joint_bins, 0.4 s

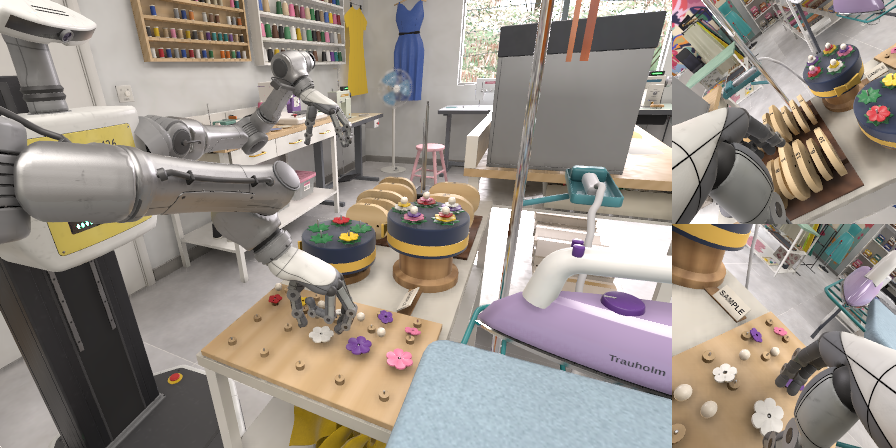R joints 93 39 -91 103 -123 65 -94, 596 -1 54, 0 0 -100, 99 15 0, 49, tips 13 18 134, 26 84 136, 7 83 135, -11 43 71. L joints -10 78 50 114 -94 96 -168, 402 502 270, 0 0 -100, -100 0 0, 104, tips 9 10 133, 25 -112 135, 6 -113 135, -11 -113 131. Torso joints 581. Base. Camera 831 -468 452, -36 85 -38, 93 37 -5

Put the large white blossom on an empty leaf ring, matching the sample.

124 126 126 128 123 127 131 121 128 128 128 128 128 128 128 128 128 128 128 128 128 128 128 128 128 128 128 255 128 128 128 128 128 128 128 128 128 128 128 128 128 128 128 128
